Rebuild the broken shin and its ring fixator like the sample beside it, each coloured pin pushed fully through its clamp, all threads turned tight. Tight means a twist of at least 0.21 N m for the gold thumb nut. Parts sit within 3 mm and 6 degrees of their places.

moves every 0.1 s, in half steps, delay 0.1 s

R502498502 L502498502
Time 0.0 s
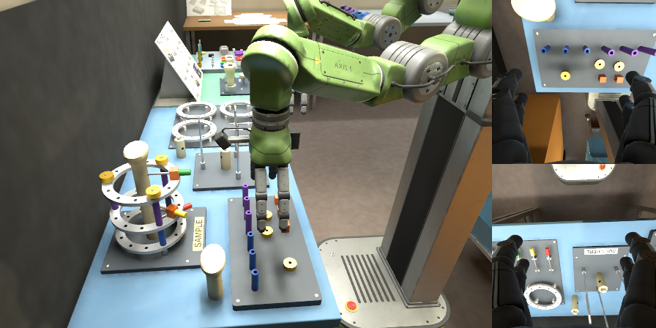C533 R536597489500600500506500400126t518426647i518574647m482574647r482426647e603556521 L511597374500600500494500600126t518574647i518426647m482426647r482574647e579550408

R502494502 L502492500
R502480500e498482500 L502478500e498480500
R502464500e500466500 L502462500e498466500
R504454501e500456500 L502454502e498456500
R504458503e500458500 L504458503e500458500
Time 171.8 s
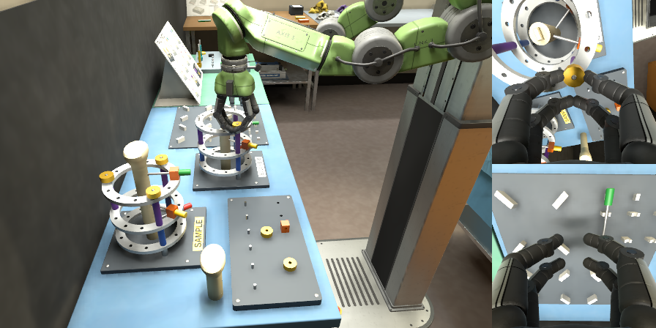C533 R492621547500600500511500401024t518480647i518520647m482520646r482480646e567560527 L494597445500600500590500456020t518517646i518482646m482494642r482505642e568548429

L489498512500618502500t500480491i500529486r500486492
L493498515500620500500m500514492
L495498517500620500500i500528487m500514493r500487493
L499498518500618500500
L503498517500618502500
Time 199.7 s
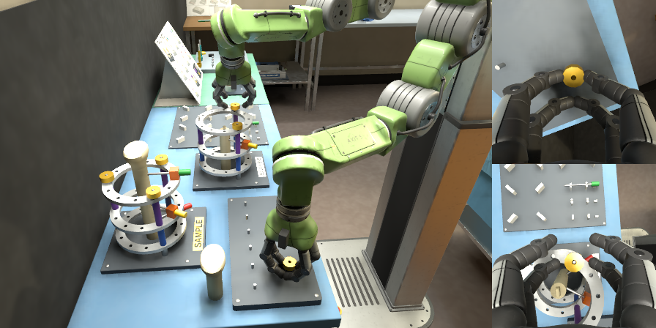C533 R493593481501588547600498503040t518472646i518528646m482528646r482472646e556536496 L521635364500600500591500458020t519517646i518481645m482495640r482506641e584569411

R501446496496510501500 L480442549500462500500
R500450512494520501500t500504500i500496500r500504500 L469434573500450500500
R500478541492528500500t500504500i500496500m500496500r500504500 L462438588500444500500
R500504561489534502500t500504500i500496500r500504500 L457444594502442500500
R501518569487536502500t500501500i500498500m500498500r500502500 L457448597502440500500
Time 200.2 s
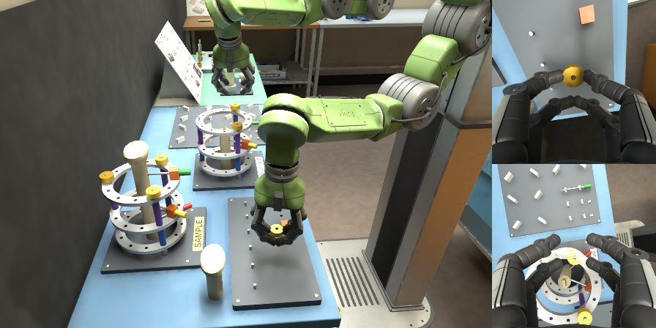C533 R493584485507590542599498487029t518477646i518523646m482523646r482477646e555529499 L514620380499600499600501495020t519517646i518481645m482495641r482506641e583566415

R499520567487536504500t500508497i500487496m500487496r500513496 L456452599502440500500
R501524567489536504500t500500501i500499500m500500501r500501500 L456454599502440500500
R501524565491536506500t500507498i500489497m500490497r500511497 L456454599502440500500
R502526564491536506500t500497502i500505502m500505502r500495502e506524534 L457454597502440500500e480482508
R502526564491536506500t500498501e506530532 L457456597502440500500
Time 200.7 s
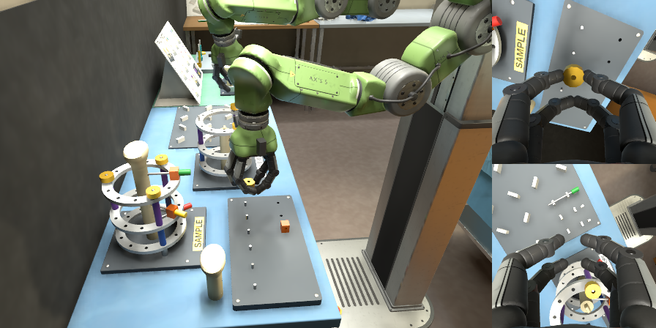C533 R493590501515595528590499456015t518483645i518514644m482515645r482485644e557532509 L502608405499600499589501546020t519517646i518481645m482495641r482506641e577559419

R502528564491536506500 L455456597502440498500
R502526564492534509500 L455452597502442500500
R502528564492534509500 L457456597502440500500
R504526562492536509500 L457454597500440500500
R504526562494536509500 L457454596500440500500
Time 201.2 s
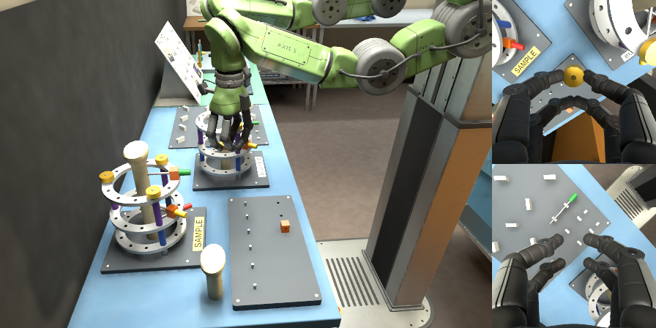C533 R492598517516598515572499430024t518480647i518520646m482521646r482480646e560538517 L490597430500600499553500585020t519517646i518481645m482495641r482506641e564548425

R502528562494536511500 L457456596502442502500
R502530562494536511500 L457460597502442502500
R503528560496534511500 L457466597502442502500
R503532558496534509500 L455480597502442502500
R503534558496536511500 L464500579502450500500
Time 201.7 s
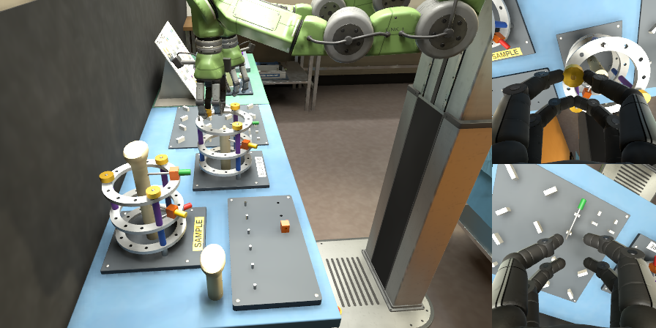C533 R492606533511599505546500411024t518480647i518520646m482521646r482480646e563542524 L478587455500600499504501600020t519517646i518481645m482495641r482506641e550535436

R503536556498536512500 L479522545500468500500
R503538549500534512500 L495528513500486502500
R505544540500534512500 L502518498502496502500
R505542527500528510500
R504538513501518506500
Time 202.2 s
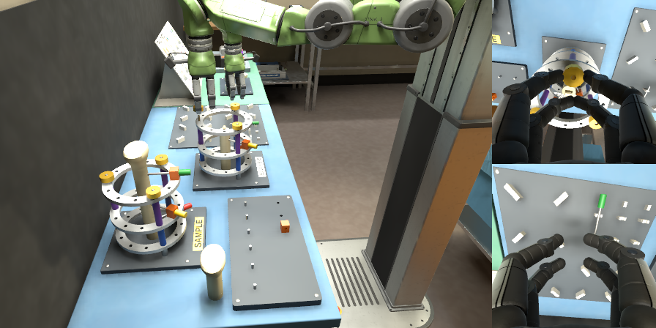C533 R492617546502600500516500401024t518480647i518520646m482521646r482480646e566547527 L474591464500600499484501599020t519517646i518481645m482495641r482506641e547534440

R501526504501508504500
R502514500
hold
hold
hold
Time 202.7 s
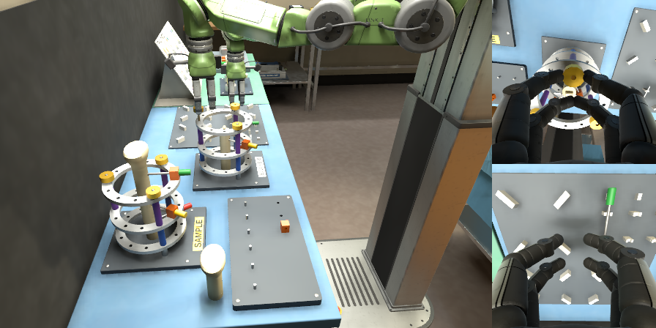C533 R492622547500600500511500401024t518480647i518520646m482521646r482480646e567549527 L473592464500600500484500599020t519517646i518481645m482495641r482506641e547534439

hold
hold
R503496494 L503498494
hold
hold
hold
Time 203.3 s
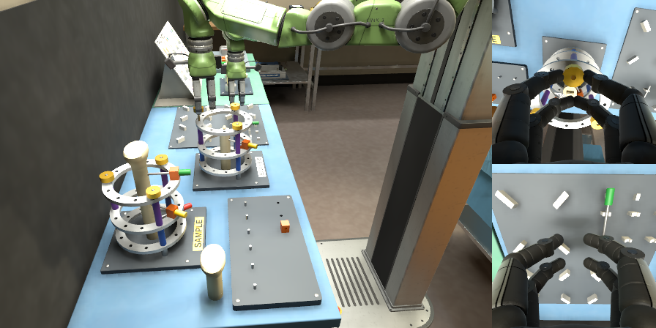C533 R492621547500600500511500401024t518480647i518520646m482521646r482480646e567549527 L474591463500600500484500599020t519517646i518481645m482495641r482506641e547534439

L504500499
L502504498
L500508498
L501508496500498500500
L503508496
L502508498
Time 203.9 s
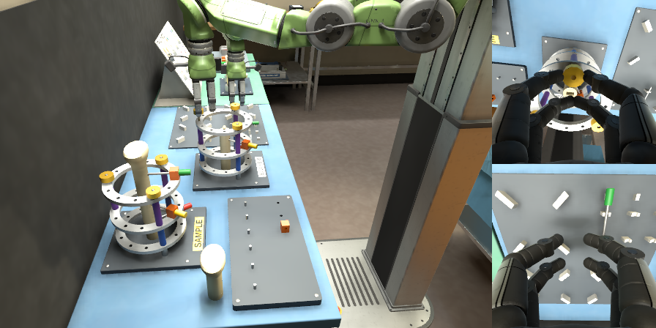C533 R492621547500600500511500401024t518480647i518520646m482521646r482480646e567549527 L473593463500600499483501599020t519517646i518481645m482495641r482506641e547535439

L504510499
L504512499
L502510498
L502508498
L502504498
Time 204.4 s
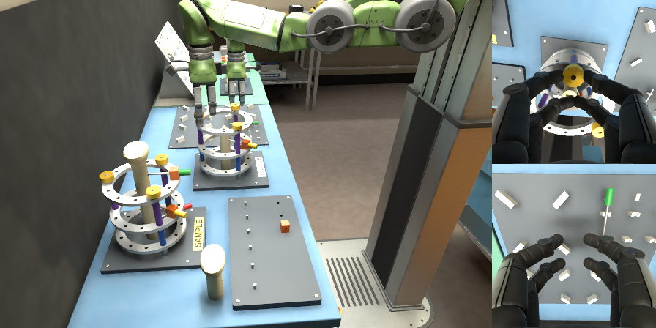C533 R492621547500600500511500401024t518480647i518520646m482521646r482480646e567549527 L474596463500600500483501599020t519517646i518481645m482495641r482506641e547536439

hold
Li501534483
hold
hold
L503498493500524500500t499475488i501536481m500520488r500480488
L504496489500550502500i501537480m500521487r500478487
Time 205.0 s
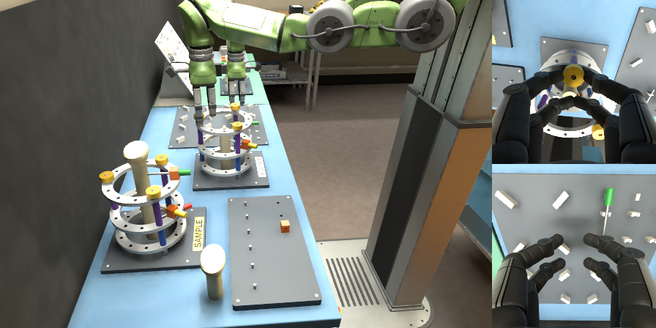C533 R492621547500600500511500401024t518480647i518520646m482521646r482480646e567549527 L473596463500600500484500599020t519517646i518481645m482495641r482506641e547536439

L503494484500580502500t499474487i501537480
L500496482500602500500i501537480e497518493
L496496481500612500500i501537480
L493494482500614500500
L491496486500616500500
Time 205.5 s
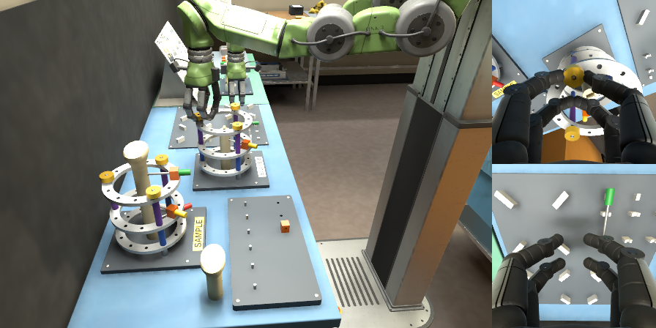C533 R492621547500600500511500401024t518480647i518520646m482521646r482480646e567550527 L473596460500600500561500580020t518517646i518481645m482495641r482505641e547540437

L488496488500616500500
L485496491500616500500
L485496495500616502500
L486496499500616502500t500475488i501536481m500521488r500479488
L487496504500616500500
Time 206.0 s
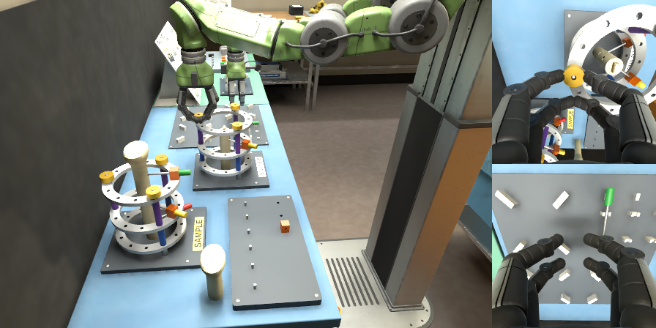C533 R492621547500600500511500401024t518480647i518520646m482521646r482480646e567550527 L469596458500600500599500489020t518517646i518481645m482495641r482505641e543541437

L486496508500616500500
L490496510500616500500
L493496513500616500500i501536481m500520488r500480488
L495496515500616500500t500476489i501535482m500519489
L499496516500616500500
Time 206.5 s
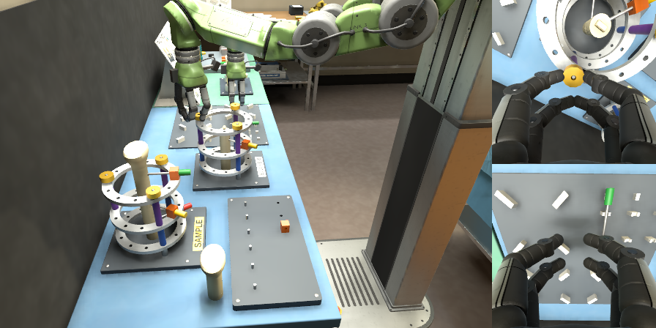C533 R492621547500600500511501401024t518480647i518520646m482521646r482480646e567550527 L465596460500600499541500409020t518517646i518481646m482496641r482506642e539541439

L503496517500616500500
L507496516500616500500t500476489i501534483m500518490r500481489
L511496516500616500500t500477489i501533483r500482490
L514498513500616500500i500532484m500517490
L516496511500616500500r500483490
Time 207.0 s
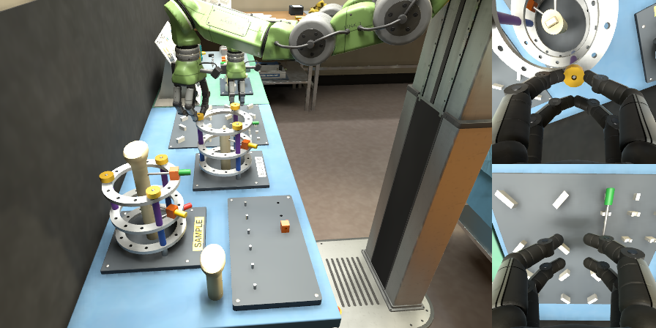C533 R492621547500600500511500401024t518480647i518520646m482521646r482480646e567550527 L465596465499600500443499418020t518518646i518482646m482496641r482506642e540543441

L521496508500616500500
L522498504500616500500t500477490i500531485m500516491r500483491
L522498500498616500500
L523498498498616500500
L522498494498616500500
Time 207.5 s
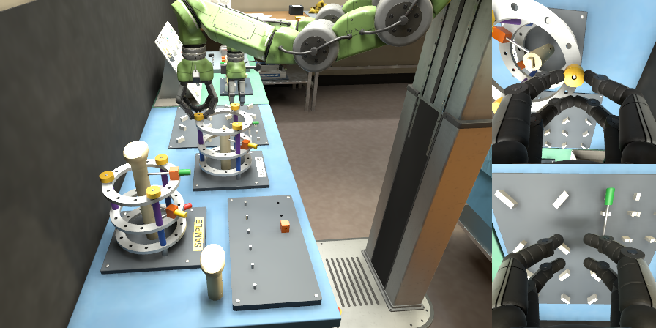C533 R492621547500600500511500401024t518480647i518520646m482521646r482480646e567550527 L469596467499600500400499508020t518518646i518482646m482495641r482506642e543547442

L520498490500610498500t500483493i500523490m500512494r500487494
L516498489500592498500t500494498i500508497m500504498r500496498
L512498492500564500500t500501500i500499500m500499500r500501500
L505498497500514500500t500501500i500499500m500499500
L500498502500464500500t500501500i500499500m500499500r500501500
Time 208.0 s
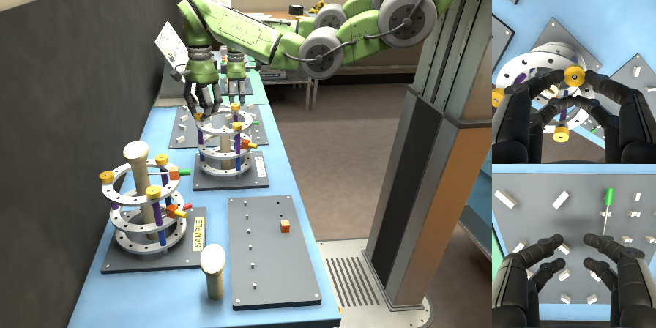C533 R492621547500600500511500401024t518480647i518520646m482521646r482480646e567550527 L473596465499600500434499576023t518520647i518481646m482494642r482507642e545550441

L493496505500422500500t500502500i500498500m500498500r500502500
L489496506500396500500t500505499i500495500m500492501r500508501
L483494503500382500500i500494500m500487503r500512502
L484494499500380500500i500496500m500487503r500512503
L485494495502382502500t500500501i500499500m500490503r500509503
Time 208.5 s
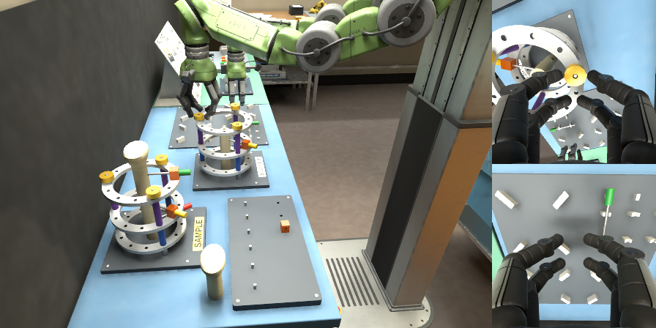C533 R492621547500600500511500401024t518480647i518520646m482521646r482480646e567550527 L469596467500600500400500506034t518525646i518475646m482485644r482516644e541545442

L487498493502382502500m500494502r500506502
L488498489500380500500t500499500m500496501
L489496486500380500500
L493498484502382500500m500498501
L495498483502382500500
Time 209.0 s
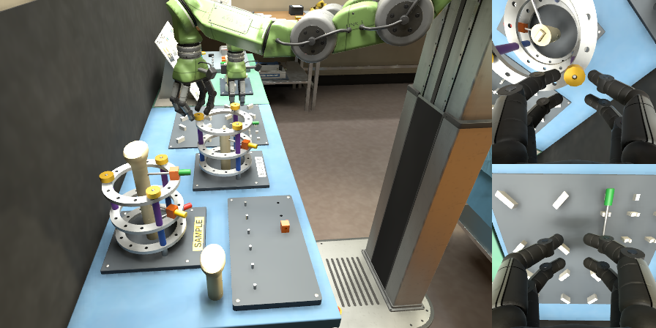C533 R492621547500600500511500401024t518480647i518520646m482521646r482480646e567550527 L465595464500600500446499416034t518525646i518475646m482476646r482524646e539540441

L500498480500382500500
L502498480500382500500
L506500481500382502500
L510498482500382502500
L515498485502380500500
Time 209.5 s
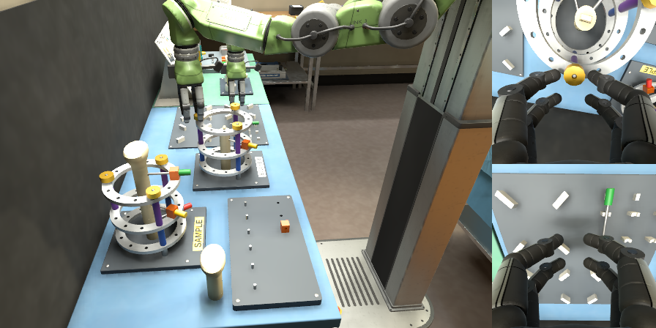C533 R492621547500600500511500401024t518480647i518520646m482521646r482480646e567550527 L465596460500600499547500412034t518525646i518475646m482475647r482524646e540537439

L517498487502380500500
L518500489500382500500
L520498492500382500500
L519498498502382500500
L520498502502382500500
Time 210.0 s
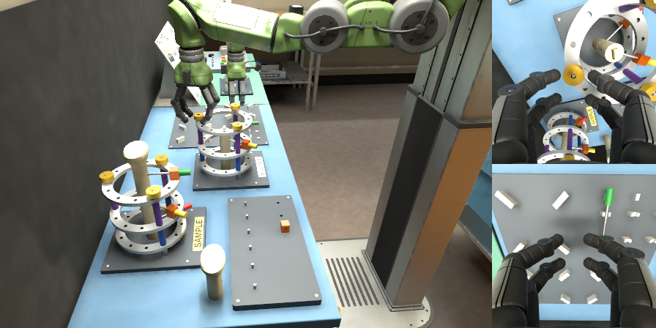C533 R492621547500600500511500401024t518480647i518520646m482521646r482480646e567550527 L469595458499600500600501498034t518525646i518475646m482475647r482524646e545534437

L519498506500382500500
L519500508500382500500
L515500509500380500500
L514502513502380500500
L509502516502382500500
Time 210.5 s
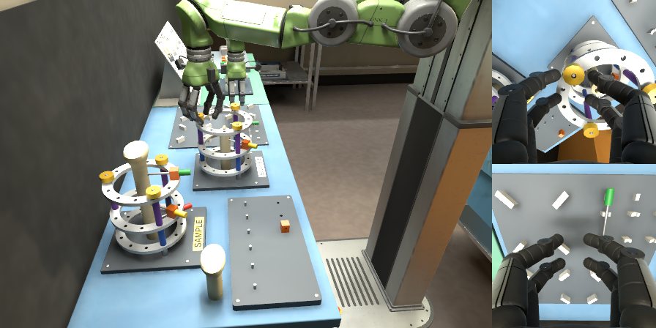C533 R492621547500600500511500401024t518480647i518520646m482521646r482480646e567550527 L473596460500600500550500586034t518525646i518475646m482475647r482524646e548530438

L507502516500386500500t500498500i500502500m500504499r500498500
L502500513500404500500t500492500i500507500m500506499r500496500
L500498508500430500500t500496501i500509501m500506500
L501498504500462500500t500496500i500504500m500504500r500496500
Lt500501499i500499500m500504500r500496500
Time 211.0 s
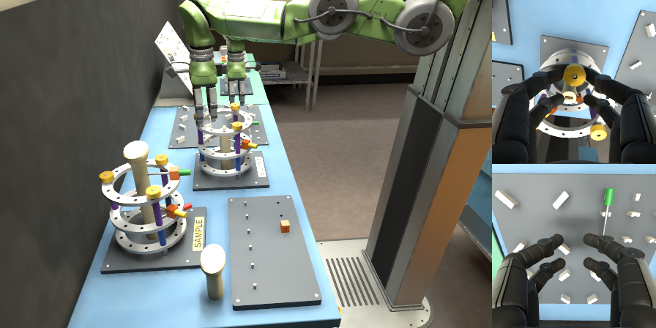C533 R492621547500600500511500401024t518480647i518520646m482521646r482480646e567550527 L474596463500600500471500596025t518521647i518480647m482480646r482520646e547526439

Lt500501499m500504500r500496500
Lt500493498i500509497m500507498r500494498
L503498496500504500500t500480493i500528489m500523489r500477490
L503498494500524500500t500469485i500541477m500536477r500464478
L502498490500548500500t500467482i500544472m500535476r500465476
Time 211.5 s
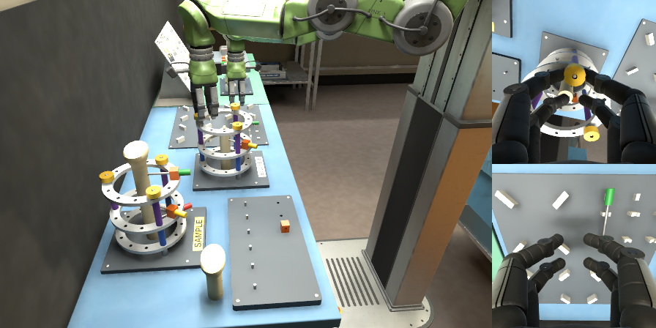C533 R492621547500600500511500401024t518480647i518520646m482521646r482480646e567550527 L474596463500600499471501596021t518519646i518482646m482495642r482507642e547526439

L503498486502580500500t500468483i500542474m500527482r500473482
L500498482502604500500t500471485i500540477m500524485r500475485
L496498481500616502500t500473486i500539478m500523486r500477486
L493498482500618502500t500474487i500537479m500522487r500478487
L491498486500620500500t500474488i500536481m500521488r500479488
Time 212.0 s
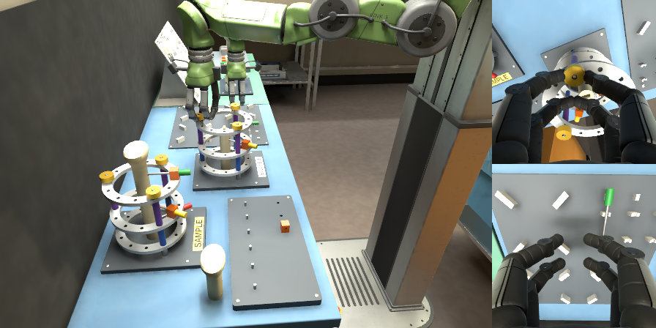C533 R492621547500600500511500401024t518480647i518520646m482521646r482480646e567550527 L473597460499600500550500587020t518518646i518482646m482496641r482506641e547530437

L488498488500620500500t500475488m500520488
L485498491500620500500t500475489i500535482m500520489r500480489
L485498495500618500500t501476489i500534482m500519489r500481489
L486498499498618500500i500534483m500518490r500481490
L485498503500618502500t500477489i500533483r500482490
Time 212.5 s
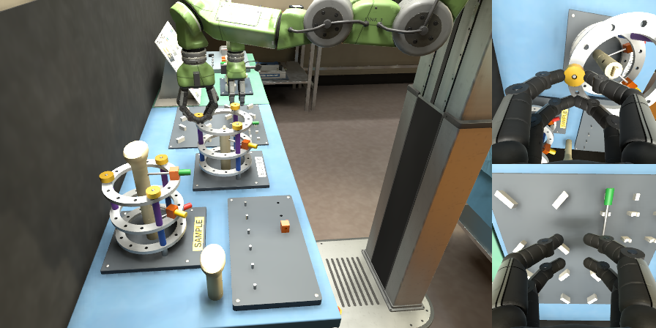C533 R492621547500600500511501401024t518480647i518520646m482521646r482480646e567550527 L469596457500600500600500499020t518518646i518482646m482496641r482506642e543532437

L486498508500620500500t500477490i500532484m500517491r500483491
L490498510500620500500
L491498513500620500500t500478490i500531485m500516491r500484491
L495498515500618500500t500479491m500516492
L499498516500618500500i500530486m500515492r500485492
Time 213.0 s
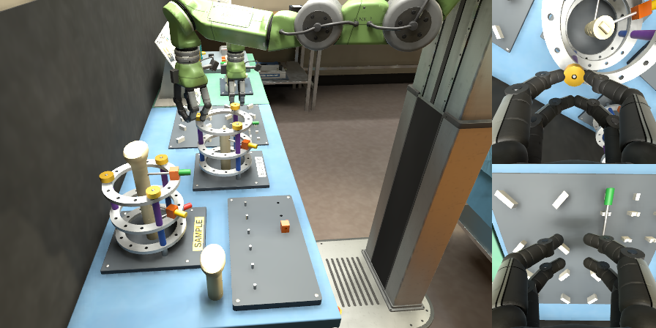C533 R492621547500600500511501401024t518480647i518520646m482521646r482480646e567550527 L465596460500600500547500412020t518518646i518482646m482495642r482506642e540534439

L503498517500620500500
L507498516500620500500
L511500516500620500500t500480492i500529487m500514493r500486493
L514500513500618500500
L516500511500618500500
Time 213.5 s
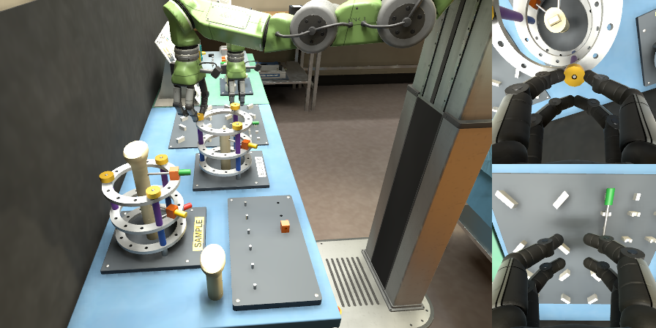C533 R492621547500600500511500401024t518480647i518520646m482521646r482480646e567550527 L465597465500600500446500416020t518519646i518482646m482495642r482506642e540537441

L519500508500618500500i500527487m500513493r500487493
L522500504500620500500t500481492i500527488m500512494r500488494
L522500500500620500500
L521500496500618500500i500525489m500511494r500489494
L520500492500618500500t500482492
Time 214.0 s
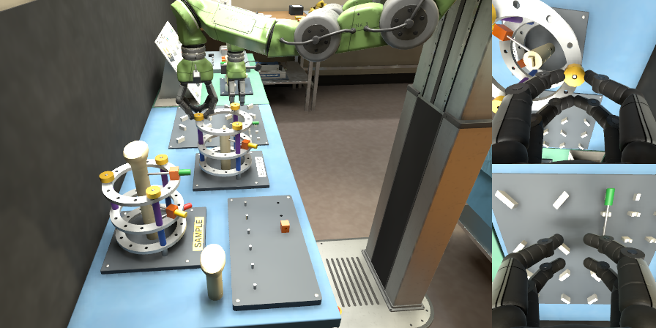C533 R492621547500600500511500401024t518480647i518520646m482521646r482480646e567550527 L469597467500600500400500506020t518519647i518482646m482495642r482506642e543542441

L518500489500614500500t500486495i500519493m500508496r500492496
L514500489500596500500t500495499i500507498m500503499r500497499
L510500490500566500500t500501500i500499500m500499500r500501500
L505500497500514500500t500501500i500499500m500499500
L498500502500464500500t500501500i500498500m500498500r500501500
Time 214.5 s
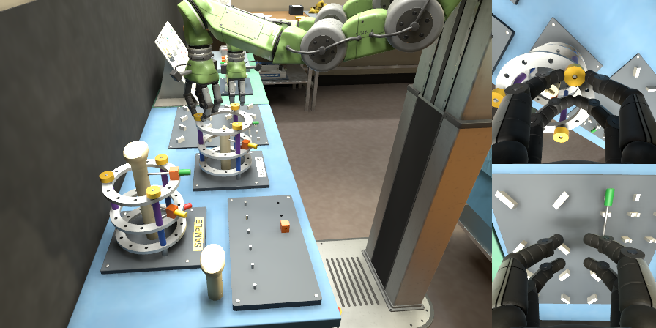C533 R492621547500600500511500401024t518480647i518520646m482521646r482480646e567550527 L473597465499600500434500575024t518521647i518481647m482494642r482508643e545546440

L491498506500422500500t500502500i500498500m500498500r500502500
L489494506500396500500t500505499i500495500m500492501r500508501
L487492504500384500500i500496500m500487503r500512503
L485494501502382502500t500502500m500487503r500512503
L484496497502382502500m500490503r500509503
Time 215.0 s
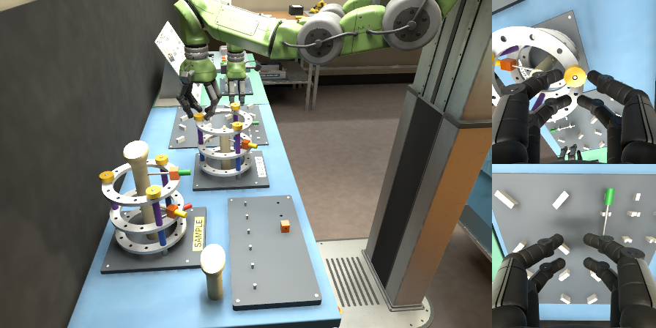C533 R492621547500600500511500401024t518480647i518520646m482521646r482480646e567550527 L469596466500600500400500506033t518526646i518476647m482485644r482516644e542540442

L485496493502380500500m500494502r500506501
L486496489500380500500m500496501
L489498486500382500500r500502500
L491498484500382502500
L498500481502382500500
